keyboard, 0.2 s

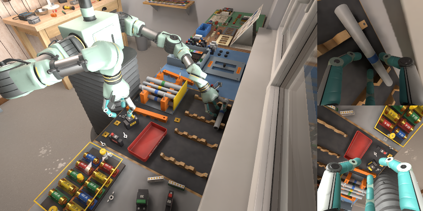R -161 482 463, 0 100 0, -88 0 48, 50, tips 0 -33 147, 28 16 147, -29 17 147. L 311 706 661, 55 78 -30, 68 -62 -38, 48, tips 0 32 147, 28 -16 146, -28 -16 146. Base. Camera 1492, -3 70 71, 100 4 0

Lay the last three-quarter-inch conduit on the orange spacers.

L> d2 f2 s1
